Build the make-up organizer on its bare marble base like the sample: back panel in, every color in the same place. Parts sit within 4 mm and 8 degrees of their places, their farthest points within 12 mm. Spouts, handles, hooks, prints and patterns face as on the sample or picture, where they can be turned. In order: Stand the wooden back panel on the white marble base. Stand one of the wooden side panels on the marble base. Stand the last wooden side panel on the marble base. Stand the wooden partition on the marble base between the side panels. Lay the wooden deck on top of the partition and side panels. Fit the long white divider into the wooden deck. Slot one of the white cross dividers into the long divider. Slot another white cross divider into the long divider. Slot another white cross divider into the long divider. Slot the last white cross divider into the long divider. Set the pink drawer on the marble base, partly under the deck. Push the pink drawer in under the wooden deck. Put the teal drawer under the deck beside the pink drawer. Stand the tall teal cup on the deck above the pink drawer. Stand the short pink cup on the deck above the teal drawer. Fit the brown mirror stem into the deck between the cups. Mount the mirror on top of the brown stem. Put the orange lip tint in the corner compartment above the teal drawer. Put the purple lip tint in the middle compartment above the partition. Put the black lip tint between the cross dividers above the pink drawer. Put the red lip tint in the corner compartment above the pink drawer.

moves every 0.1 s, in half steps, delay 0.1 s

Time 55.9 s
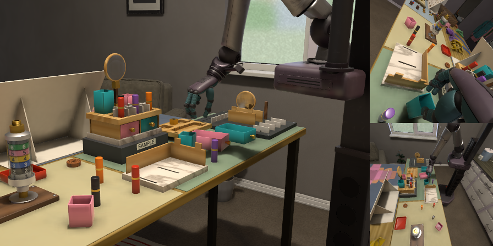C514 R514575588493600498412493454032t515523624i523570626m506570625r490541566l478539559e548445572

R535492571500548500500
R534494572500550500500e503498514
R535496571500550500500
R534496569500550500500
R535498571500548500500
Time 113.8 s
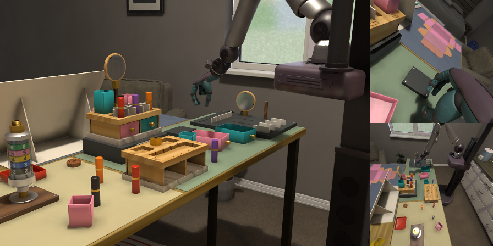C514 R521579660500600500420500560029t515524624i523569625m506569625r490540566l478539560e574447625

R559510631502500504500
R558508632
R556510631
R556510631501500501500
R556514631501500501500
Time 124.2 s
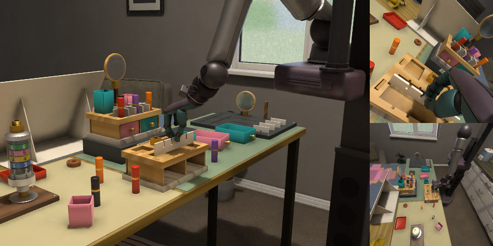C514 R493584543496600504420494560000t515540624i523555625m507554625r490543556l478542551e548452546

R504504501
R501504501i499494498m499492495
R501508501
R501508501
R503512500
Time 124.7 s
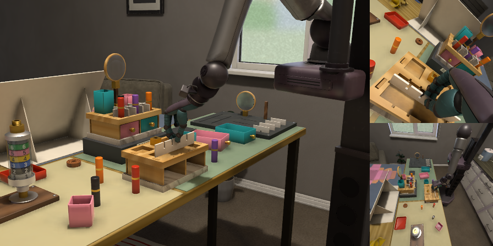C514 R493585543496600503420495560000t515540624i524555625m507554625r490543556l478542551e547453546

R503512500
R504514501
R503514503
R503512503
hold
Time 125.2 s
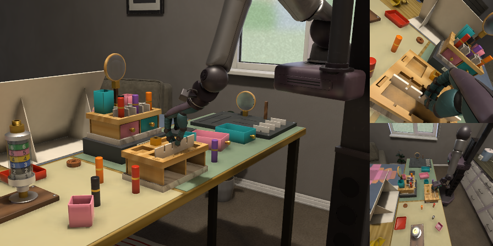C514 R494588543496600503420495560000t515540624i524554625m507554624r490543556l478542551e546455545

R503498500
hold
hold
hold
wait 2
Rt501509497i499496499m499494498
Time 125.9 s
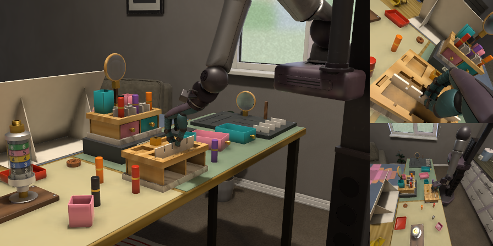C514 R494587543496600503420495560000t515540624i524554625m507554624r490543556l478542551e546455545

Rt500503499i500499499m500498499
Rt500499500i500501500m500501500
Rt500497500i500503500m500503500
Rt500495500i500505500m500505500
Rt500492500i500507500m500507500r500500503l501498502
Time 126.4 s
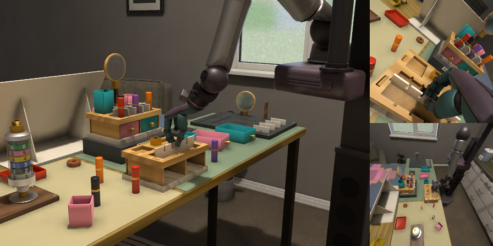C514 R494587543496600503420495560006t515537624i524558625m507557625r490543556l478542551e546455545

Rt500494500i500505500r500499504l500499503
Rt500497500r500498507l501498506
R501496501m499501500r500499504l500499504
R501480501r500501503
R501462501r500500502l500500502
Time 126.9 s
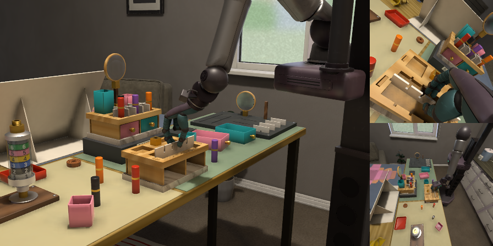C514 R494587543496600503420495560017t515531624i524563625m506563625r490541563l478539557e546454545

R503444500r500500502
R503440500
R503454500r500500501l501500501
R503474500r500499501l501500501
hold
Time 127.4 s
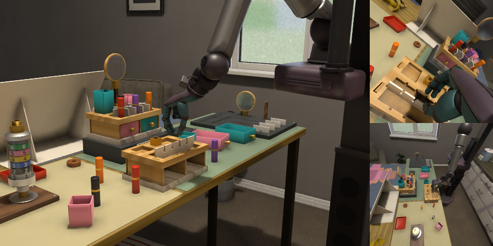C514 R494578543496600503420495560017t515531624i524563625m506563625r490541565l479539559e550448548

Rr500499501l500500501
hold
hold
B499504500
B497514500
B494528500
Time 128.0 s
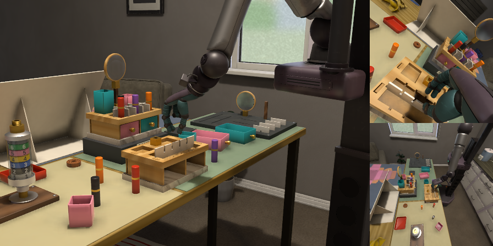C514 R493577543496600503420495560017t515531624i524563625m506563625r490540566l479539560e550447548

B491540500
B490545500
B491542500
B493533500
B496519500
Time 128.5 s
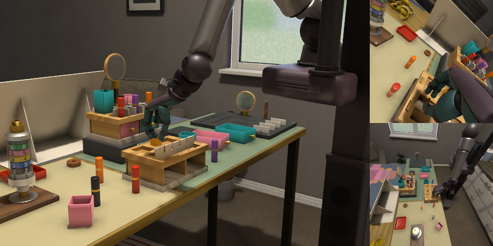C514 R479577523496600503420495560017t515531624i524563625m506563625r490540566l479539560e536447529

hold
hold
hold
hold
hold
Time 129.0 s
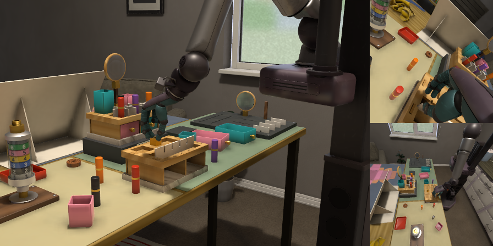C514 R479577523496600503420495560017t515531624i524563625m506563625r490540566l479539560e535447529

hold
hold
hold
Rt500499500i500502500
Rt499491502i500511503m500506502r500500503
Rt499476502i499524503m500519503r499501523l502496511
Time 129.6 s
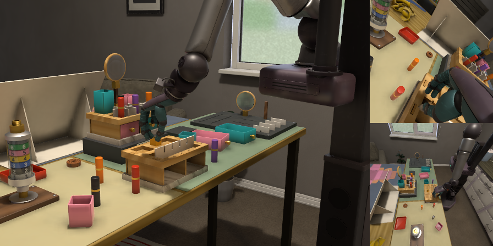C514 R478577523496600503420495560018t515531624i524564625m506563625r490540566l479539560e535447528

Rt500466500i498536499m499531502r497524549l500507536
Rt501467497i497528497m498532500r496553551l495538547
Rt501478496i498519496r498564530l491566530
Rm499514498r500540507l493552509
Rt500496499m500507498r501520498l498527495
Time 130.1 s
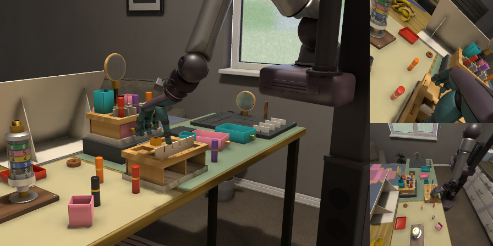C514 R478577523496600503420495560096t515489623i521605624m504602627r487599623l472594607e535447528

Rl500510495
hold
Rr500502500
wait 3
R509480508t500512502i500490502m500493500r500493500l500493503
R516464521500502500500t500517502i500484501m500488500r500488500l500489505
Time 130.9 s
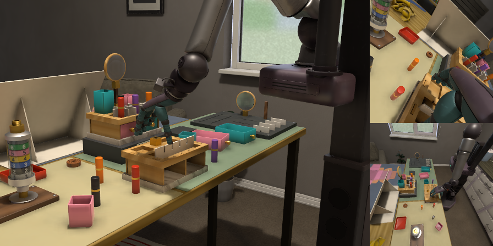C514 R478577523496600503420495560096t515488623i521605624m504606625r487607622l472601604e536446529

R533454547501508499500t500515501m500488500r500489500l500488504
R549458570503514497500t500511500i500491500m500488500r500489500l500487501
R564470592504522496500t500510500i500489500m500488500r500488500l500488500
R574482606505528494500t500513500i500488500m500488500r500489500l500489500
R578492613507534493500t500511500i500490500m500488500r500488500l500495500
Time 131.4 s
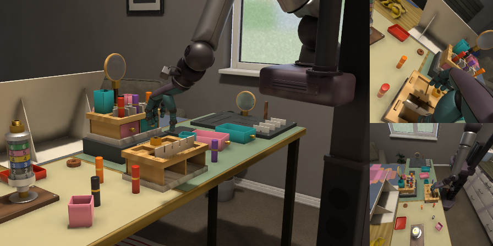C514 R486570535498600505425495566060t515510625i521583626m504586625r487587622l473579609e542438535

R579500614505536491500t500509500i500488500m500488500r500488500l500495500e512484525
R579506614507538490500t500509500i500495500m500488500r500488500l500496500
R579510614507538490500t500503500i500494500m500495500r500495500
R579512614507538490500t500504500m500496500r500495500
R579514614505540491500t500504499i500495499
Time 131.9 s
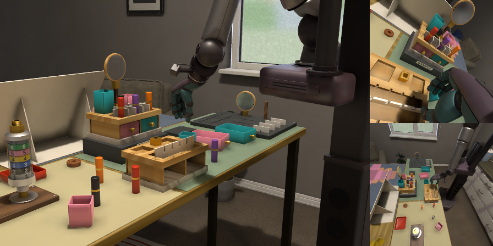C514 R502570559506599508444496583033t515523625i521571626m505571626r487572622l473572609e543436541

R578514616504540490500t500501500i500499500m499499500
R581514616504540490500t500501500m499499500
R580514617502538489500t500499500i500501500e486508542
R581514616502538489500
R579512614502538489500
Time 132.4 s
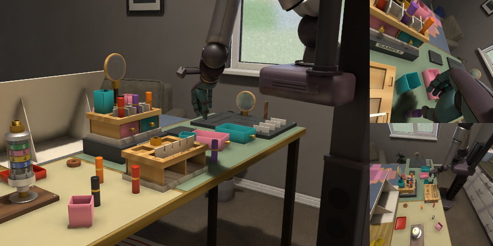C514 R517573580514599508467497594029t515525625i521569626m504569626r487570622l473572609e541437548

R579512614502538489500
R579512614501538490500
R580514617501538490500
R580514617500540489500
R580514617500540489500e493524578
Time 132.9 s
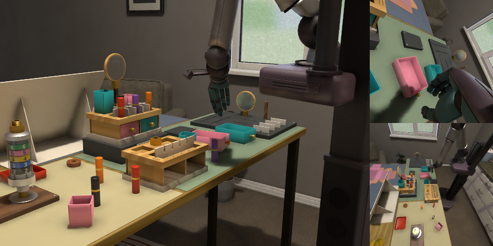C514 R533576603523597504493498600030t515524624i521569625m504569626r487570622l473572609e539440560

R581514616500538489500e500526582
R580512617498538490500e505528586
R581512616498538490500
R580512617497538492500
R581516616495538490500
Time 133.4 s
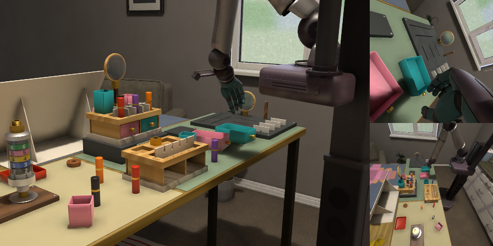C514 R549579627531595495520499598030t515524624i521569625m504569626r487570622l473572609e539445578

R581516616495538490500
R581520616495538490500
R581522616495538490500e541552603
R579530614495536493500e542562599
R578540610495530493500e541570595
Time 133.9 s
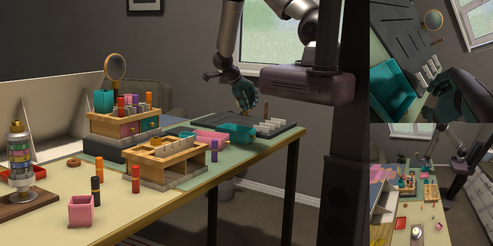C514 R567583653534592481549500587030t515524624i521569625m504569626r487570622l473572609e548455604

R570554598497522494500e535578586
R560564583497516497500e527582574
R540568556e513576553
R524564530e503564535
R509544511e496542519
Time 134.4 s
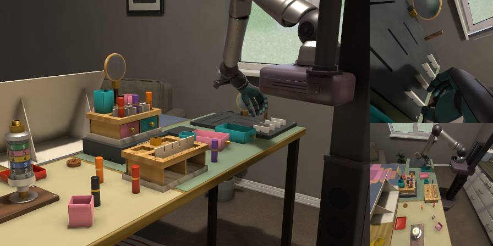C514 R579595671534590474560501580030t515524624i521569625m504569626r487570622l473572609e553470619

Re496522507
hold
hold
hold
hold
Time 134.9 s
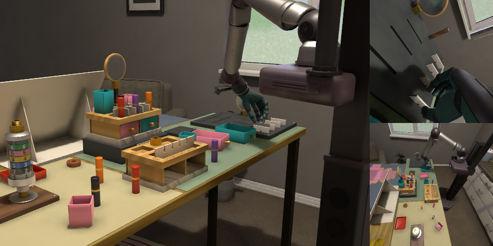C514 R579599671534591474560500580030t515524624i521569625m504569626r487570622l473572609e553473619

hold
R501518499t500505500i500496500m500494500r500494500l500495500
R501536499501500499500
R503546497t500505500i500496500m500494500r500494500l500495500
R501542499503498500500t500505500i500495500m500494500r500494500l500495500
R501526499m500494500r500494500l500495500
Rt500504500i500495500m500494500r500494500l500495500
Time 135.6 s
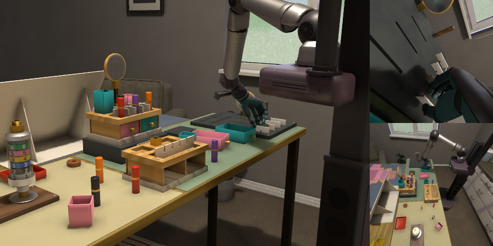C514 R579605671534590475560500580018t515530624i521564625m504561626r487562622l472566609e552478621

R501504499t500504500i500495500m500494500r500494500l500495500
Rt500505500i500495500m500494500r500494500l500495500
Rt499505500i500495500m500495499r500494500l500495500
Rt499505500i500495500m501498499l500494500
Rt499500500i500495500
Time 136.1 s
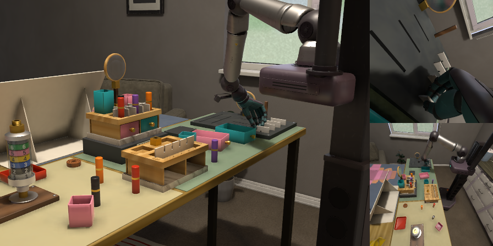C514 R579607671534591476559499580003t515536625i521556626m503553626r487552622l472557609e551480621

Rt500504499i500499499m501497499r500497499l500494500
Rt501510496i500497498m500495498
Rt502517494i499494497m500494498
Rt502518493i499492497m500494497
R501496499m500493497r500498500
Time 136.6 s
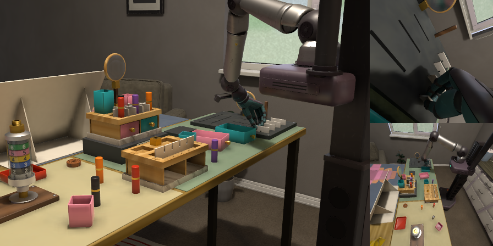C514 R579607671534591476559499580000t515538624i521553625m504553626r487549622l472550609e551480621

R501488499
R501478499
R501466499r501498499
R501460499r501497498
R501468499
